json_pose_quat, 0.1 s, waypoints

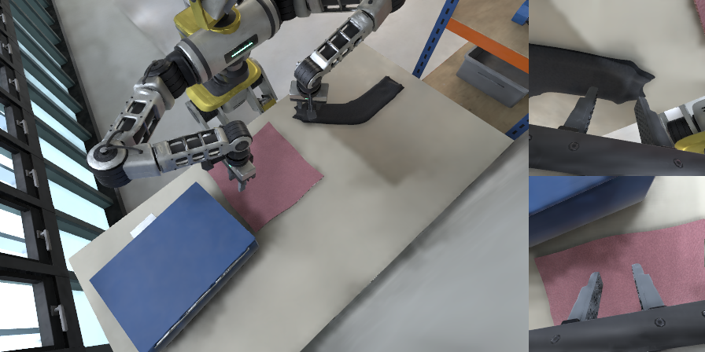R 333 -237 70, 0 -24 -97, -100 3 0, 39. L 275 115 69, -17 20 -96, -78 -63 0, 48. Base. Camera 724 -338 883, -39 19 -90, 63 77 -11
{"right": {"position": [0.333, -0.237, 0.070], "rotation": [0.085, 0.691, -0.712, 0.085], "gripper": 0.039}, "left": {"position": [0.275, 0.115, 0.069], "rotation": [0.057, -0.895, 0.427, 0.120], "gripper": 0.048}, "base": [0.000, 0.000, 0.000]}

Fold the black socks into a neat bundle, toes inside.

{"right": {"rotation": [0.085, 0.692, -0.711, 0.086]}, "left": {"position": [0.268, 0.121, 0.049], "rotation": [0.053, -0.896, 0.426, 0.117]}}
